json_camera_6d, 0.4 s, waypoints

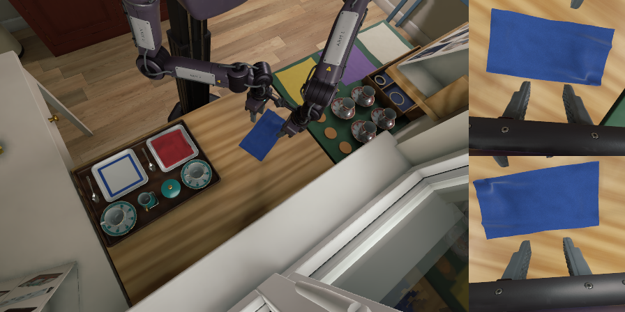R 92 -166 907, 3 45 89, -61 71 -35, 43. L 193 -104 898, -26 23 94, 53 -78 34, 43. Base. Camera 886, 12 -35 -93
{"right": {"position": [0.092, -0.166, 0.907], "rotation": [0.791, 0.536, -0.295, -0.611, 0.712, -0.345], "gripper": 0.043}, "left": {"position": [0.193, -0.104, 0.898], "rotation": [-0.806, -0.586, -0.084, 0.530, -0.777, 0.340], "gripper": 0.043}, "base": [0.000, 0.000, 0.000]}

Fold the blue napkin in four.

{"right": {"position": [0.092, -0.171, 0.907], "rotation": [0.816, 0.500, -0.291, -0.577, 0.741, -0.344], "gripper": 0.043}, "left": {"position": [0.190, -0.102, 0.895], "rotation": [-0.775, -0.629, -0.062, 0.575, -0.742, 0.344], "gripper": 0.043}, "base": [0.000, 0.000, 0.000]}
